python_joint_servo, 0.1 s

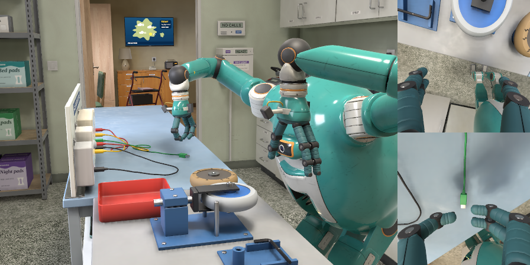R joints 94 115 -58 129 -65 84 3, 358 -350 924, -4 8 -100, -80 -60 -2, 23, tips 0 -21 129, 12 19 131, -12 19 130. L joints 120 99 -62 129 -61 100 -28, 362 278 1004, 0 0 -100, 0 -100 0, 126, tips 0 75 145, 12 -74 147, -12 -74 147. Torso joints 371. Base. Camera 937 1025 1260, -41 -89 -20, -91 42 -1
right.servo_j([1.639, 2.003, -1.011, 2.251, -1.140, 1.472, 0.060])
right.gripper.move(0.023)
right.move_thumb(0.000, -0.021, 0.129)
right.move_index(0.012, 0.019, 0.131)
right.move_middle(-0.012, 0.019, 0.130)
left.servo_j([2.095, 1.735, -1.082, 2.255, -1.060, 1.747, -0.493])
left.gripper.move(0.126)
left.move_thumb(0.000, 0.075, 0.145)
left.move_index(0.012, -0.074, 0.147)
left.move_middle(-0.012, -0.074, 0.147)
torso.move(0.371)
base.move(0.000, 0.000, 0.000)

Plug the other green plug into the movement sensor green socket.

right.servo_j([1.598, 1.997, -1.042, 2.251, -1.182, 1.419, 0.018])
right.gripper.move(0.028)
right.move_thumb(0.000, -0.023, 0.129)
right.move_index(0.012, 0.022, 0.131)
right.move_middle(-0.012, 0.022, 0.130)
